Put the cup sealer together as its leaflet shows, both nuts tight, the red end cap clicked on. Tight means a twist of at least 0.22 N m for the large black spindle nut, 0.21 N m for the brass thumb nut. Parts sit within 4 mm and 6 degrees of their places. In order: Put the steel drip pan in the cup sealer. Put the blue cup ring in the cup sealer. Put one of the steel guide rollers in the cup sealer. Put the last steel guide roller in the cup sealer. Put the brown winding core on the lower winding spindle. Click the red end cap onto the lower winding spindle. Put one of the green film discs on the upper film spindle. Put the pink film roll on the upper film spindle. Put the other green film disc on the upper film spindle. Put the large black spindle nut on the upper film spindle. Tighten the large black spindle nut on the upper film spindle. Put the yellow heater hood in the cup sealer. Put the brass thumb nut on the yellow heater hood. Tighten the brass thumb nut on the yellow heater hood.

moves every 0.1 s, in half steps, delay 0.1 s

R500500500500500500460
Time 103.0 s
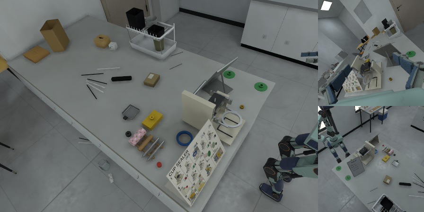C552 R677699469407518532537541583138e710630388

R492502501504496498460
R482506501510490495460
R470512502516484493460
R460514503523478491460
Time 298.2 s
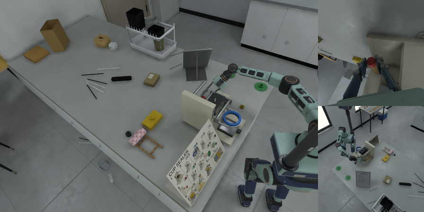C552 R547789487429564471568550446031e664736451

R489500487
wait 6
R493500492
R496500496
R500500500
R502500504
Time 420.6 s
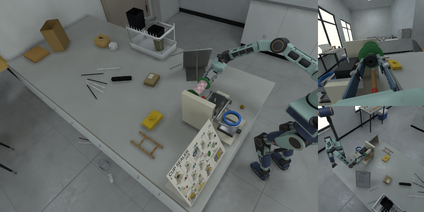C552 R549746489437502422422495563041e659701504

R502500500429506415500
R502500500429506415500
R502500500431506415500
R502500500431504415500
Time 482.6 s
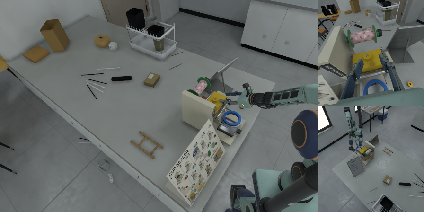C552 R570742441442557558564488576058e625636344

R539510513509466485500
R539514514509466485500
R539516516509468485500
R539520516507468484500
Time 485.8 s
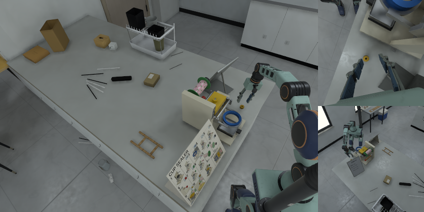C552 R614787469481598493402481501058e627682394

R509518511509468485500
R507516510509470485500
R509516509509472485500
R506512506507478488500
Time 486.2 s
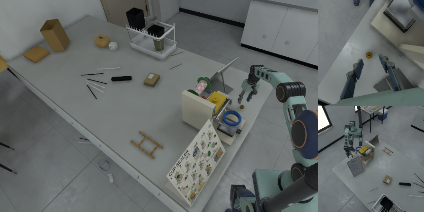C552 R616791472493600497403493476058e623684394

R504508506504484492500
hold
R502502500500498498500
hold
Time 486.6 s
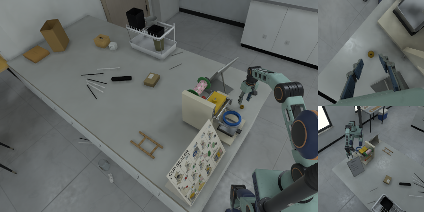C552 R617793473500600500407500464058e621684394

hold
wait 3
R498522500
R498546498
R498560498
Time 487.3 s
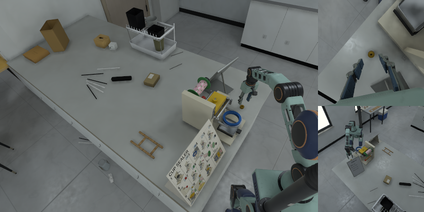C552 R617794473500600500407500464058e620685395

R498560500502500500500
R500548500
R500532500
R500514500
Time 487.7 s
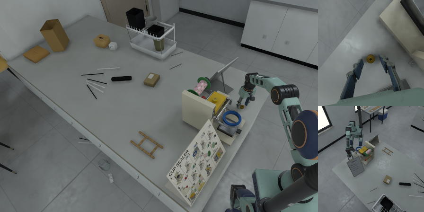C552 R617807472500600500407500464058e620691397

hold
R500500500
R500500500500500500460
R500500500500500500460
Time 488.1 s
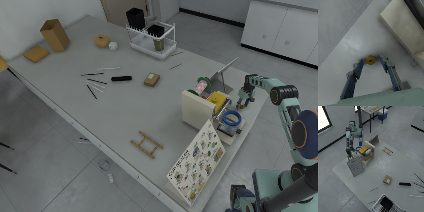C552 R617809472500600500407500464058e620692398

R500500500500500500460
R500500500500500500468
hold
R500500500
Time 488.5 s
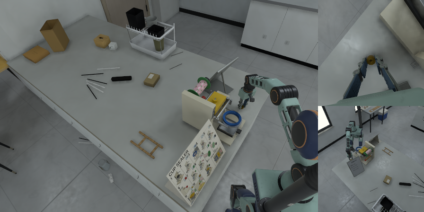C552 R617809472500600500407500464029e620692398

hold
hold
R500472500
R498444500500496500500
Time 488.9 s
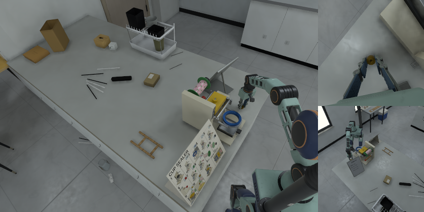C552 R617808472500600500407500464028e620692398

R496426498500486500500
R494430498500476500500
R490442499500468500500
R488458497498464500500
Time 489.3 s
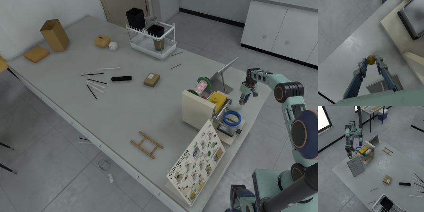C552 R616793472500600501412501452028e621683394

R488468495498464500500
R488468495500464500500
R488468493500464500500
R486466495500464500500
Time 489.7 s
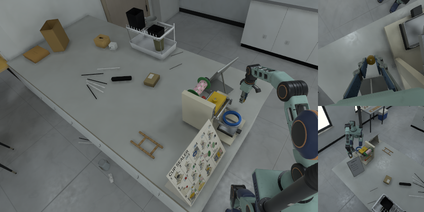C552 R613786471500600501429500430028e622679392

R484466493498464500500
R485466491498464500500
R484464493500464500500
R485464491500464500500
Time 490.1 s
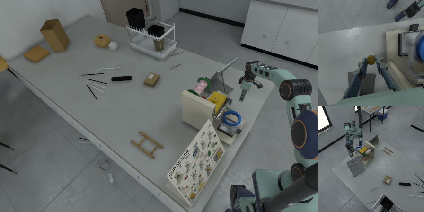C552 R610779470500600500448500415028e622675390

R485464491500462500500
R483466491500464500500
R483464491500464500500
R481464491498464500500
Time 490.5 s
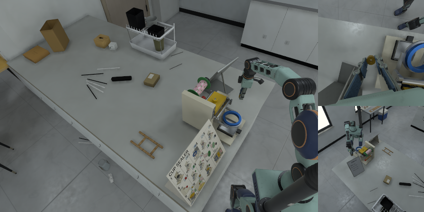C552 R606771468500600501477501403028e623670387

R481462491500464500500
R479464489500464500500
R477464489500462500500
R477464489498462500500
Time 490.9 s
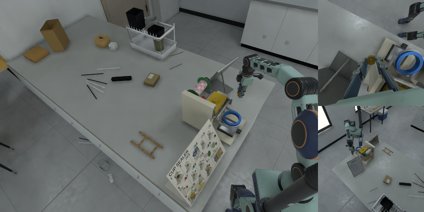C552 R602762465499600501505501400028e623666384

R475464488498464500500
R473464488500464500500
R471464486500464500500
R471466486500464500500
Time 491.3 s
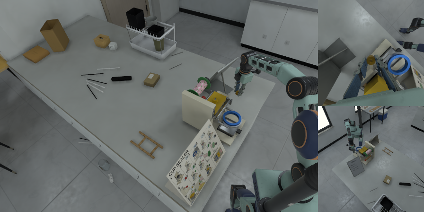C552 R596755463500600500533500406028e622663382

R469468486500464500500
R469468486500464500500
R467470484500464500500
R467470486500464500500
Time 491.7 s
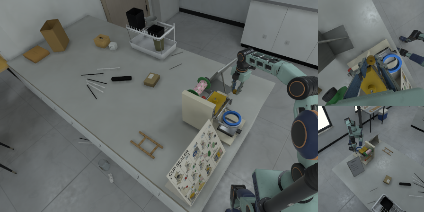C552 R590748460500600500555500417028e621661380

R465472486500464500500
R463474484500462500500
R463476484500464500500
R463476484500464500500
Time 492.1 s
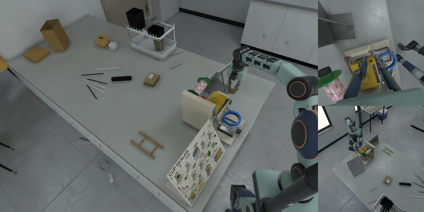C552 R581742456500600500579501438028e620659378

R463476486500464500500
R461478484500462500500
R463480484500464500500
R463480484500464500500
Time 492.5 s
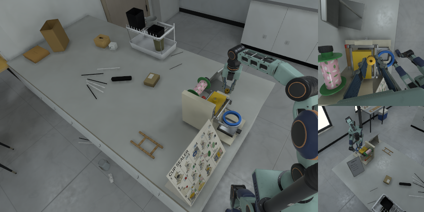C552 R573737453500600500593500463028e617658377

R463482484500464500500
R461484484500464500500
R463484484500464500500
R465488484498464500500
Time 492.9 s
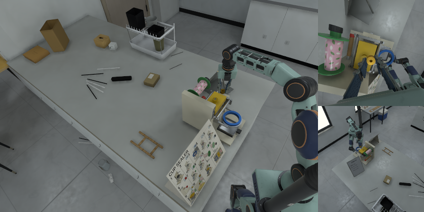C552 R565733449500600501599500489028e615658376

R464510492498468500500
R464534500500476500500
R474546504500486500500
R484540505
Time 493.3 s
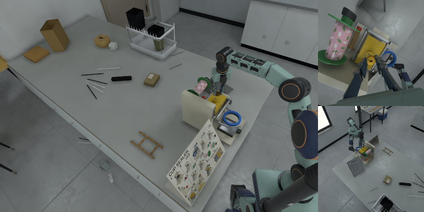C552 R557737448500600500599500511028e611660378

R494522506
hold
hold
hold
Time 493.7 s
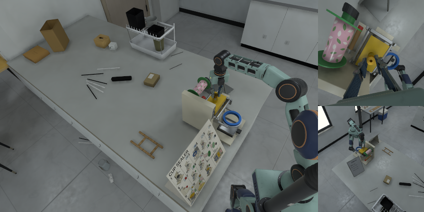C552 R556741449500600500599500512028e610663380

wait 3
R500500500
hold
hold
R502508498
R502518496498498498500
R502518498
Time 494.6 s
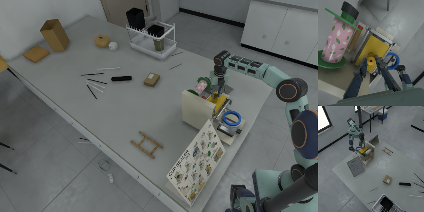C552 R556741448500600500599500512028e610663380

R500516500500500500500
R500512498
R502510498
R500506500
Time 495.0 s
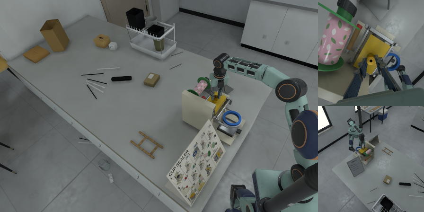C552 R556745448500600499599500512028e610664381

hold
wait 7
R500504500500546500500
R500504500500590500500
R500504500500606498500
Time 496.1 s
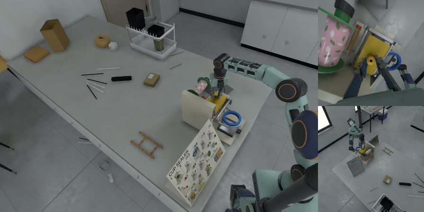C552 R556746448500600499600500499028e610663380

R500504500500608500500
R500504500500610500500
R500504500500608498500
R500502500500606498500
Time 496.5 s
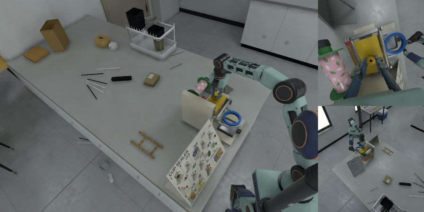C552 R556746448500600499575500434028e606661378

R500502500500608500500
R500502500500608500500
R500502500500606498500
R500502500500608498500
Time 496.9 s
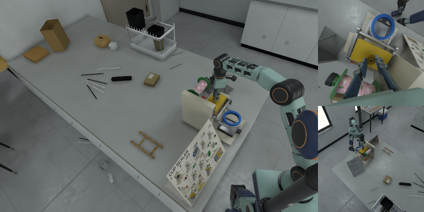C552 R556746448500600499494499400028e602660375

R500502500500606500500
R500502500500606500500
R500502500500606500500
R500502500500608500500
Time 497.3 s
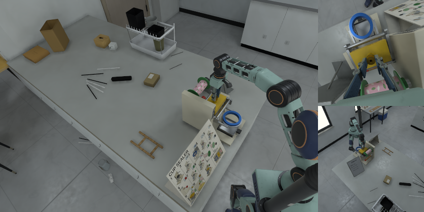C552 R556746448500600499423500436028e598660373

R500502500500606498500
R500502500500606498500
R500502500500606500500
R500502500500606498500
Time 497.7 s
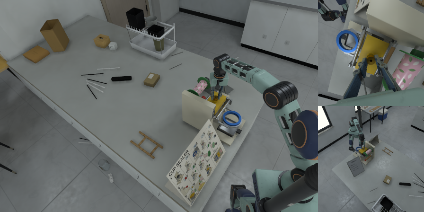C552 R556746448500600499401500512028e594660371

R500502500500606498500
R500502500500608498500
R500502500500608498500
R500502500500608498500
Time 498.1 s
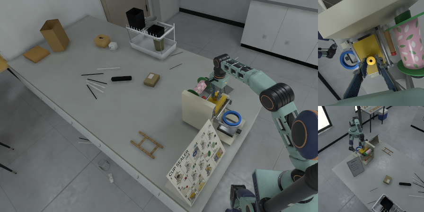C552 R556746448500600499440501580028e590660370

R500502500500608498500
R500502500500606498500
R500502498500606498500
R500502498502608498500
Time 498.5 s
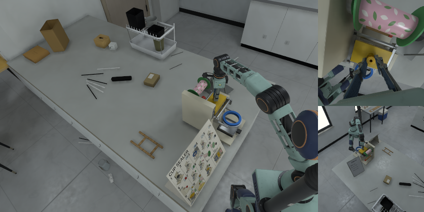C552 R556746448500600499518501598028e586661368

R500502498500600498500
R500502500500562498500
hold
hold
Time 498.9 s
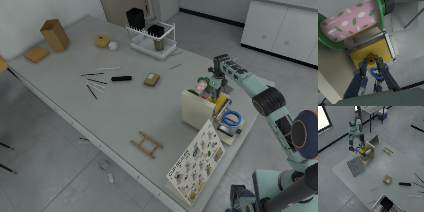C552 R556746448500600499575501566028e582662366

R500502498500500500500
hold
hold
R500498498
R500496498
R500494498
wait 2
R500494498500500500511
hold
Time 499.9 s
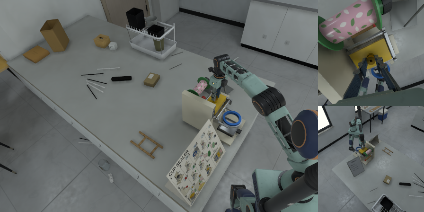C552 R556746448500600499576501565028e582662366

hold
R500500502
R500502502500474498500
R500500500500430500500e504498502
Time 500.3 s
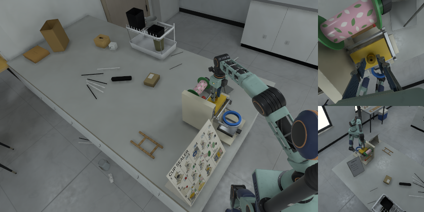C552 R556745448500600499576501565039e582662366

R500500500500402500500
R500500500500394500500
R502500500500392500500
R502500500498392500500
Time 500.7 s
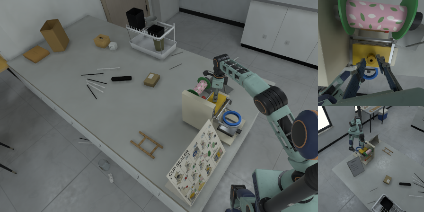C552 R556745448501600499531501595039e584661367

R500500500498392500500
R498500502500390502500
R500500500500392502500
R502500500500390500500
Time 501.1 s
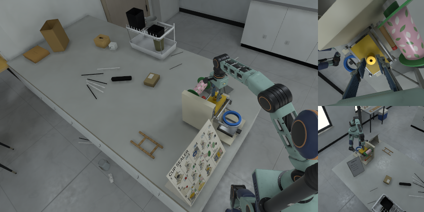C552 R556746448500600499443501582039e589660369

R500502500498392500500
R498500500498392500500
R500500500500392500500
R500500500500392500500
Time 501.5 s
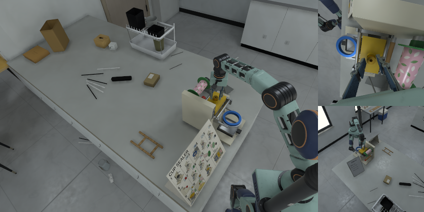C552 R556746448501600499401501513039e593659371

R500500500498392500500
R500502500498392500500
R500502500500392500500
R500500500500392502500
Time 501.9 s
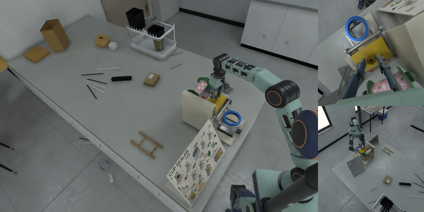C552 R556746448501600499423500436039e597660373

R500500500498392500500
R500502500500390500500
R500500500500390500500
R502498500500394500500
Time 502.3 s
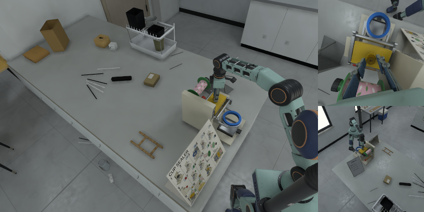C552 R556746448500600499496499400039e602660375

R500500500498392500500
R500502500498392500500
R500502500500392502500
R500500500500390502500
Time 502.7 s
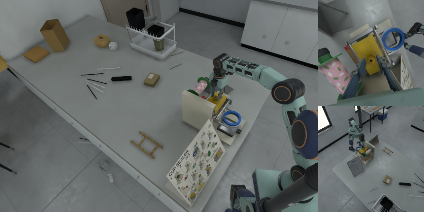C552 R556746448501600499562499422039e606662378

R500500500500414500500
R500500500500460500500
hold
R500500500500500500500
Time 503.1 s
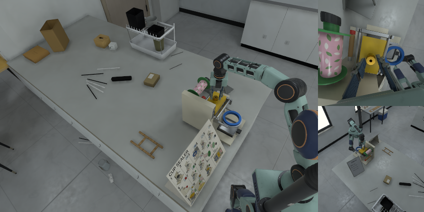C552 R556746448501600499598499480039e609663380

R500500500500500500474
hold
hold
hold
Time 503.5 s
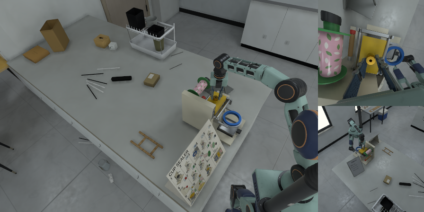C552 R556746448500600499598499481033e609663380

hold
hold
R500500500500526500500
R500500500500570500500
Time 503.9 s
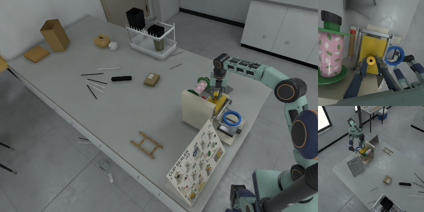C552 R556746448500600499598500478029e609663380

R500500500500598500500
R502500500500608500500
R502500500500610498500
R502500500500610498500
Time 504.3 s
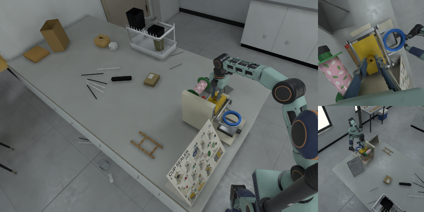C552 R556746448500600499558499419029e606661378

R502500500500612498500
R502500500500610498500
R502500500500610498500
R502500500500610498500
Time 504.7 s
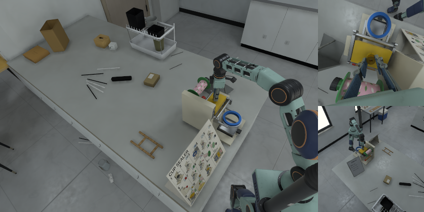C552 R556746448500600499479499402029e602660375

R502500498500610498500
R502500498500608500500
R502500498500610498500
R502500498500610498500
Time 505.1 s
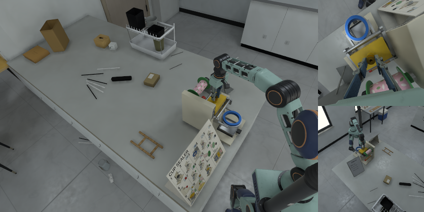C552 R556746448500600499413499451029e598659373

R500500498500610498500
R500500498500608498500
R500500498500610498500
R500500498500610498500
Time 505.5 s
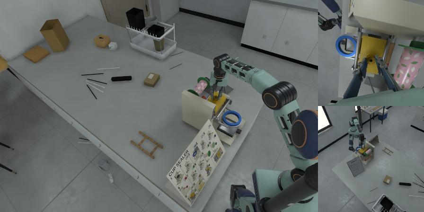C552 R556746448500600499402500521029e593660371

R500500498500610498500
R500500498500610498500
R500500498500610498500
R500500498500612498500
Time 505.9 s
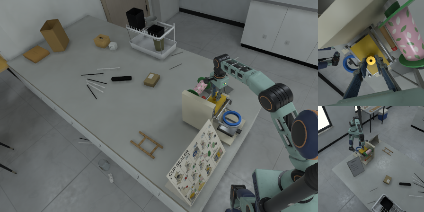C552 R556746448500600499450501586029e589660369

R500500498500610498500
R500500498500608498500
R500500500500608500500
R500500500500610500500
